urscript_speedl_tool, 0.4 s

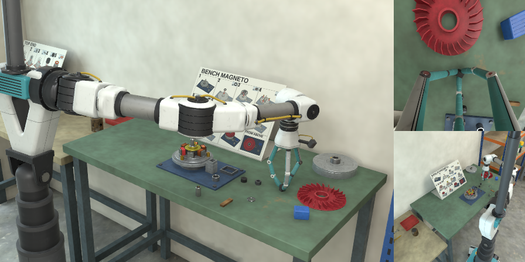R 295 769 1405, 0 100 0, -89 0 -45, 11, tips 0 -11 199, 11 5 200, -12 6 200. Base. Camera 791, 0 38 92, 100 -1 0

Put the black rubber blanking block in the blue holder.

speedl(in_tool([-0.067, 0.048, -0.092, 0.00, -0.02, -0.14]), a=5)
rq_move(255)
set_thumb([0.000, 0.000, 0.000])
set_index([0.000, 0.000, 0.000])
set_middle([0.000, 0.000, 0.000])
set_base([0.000, 0.000, 0.000])
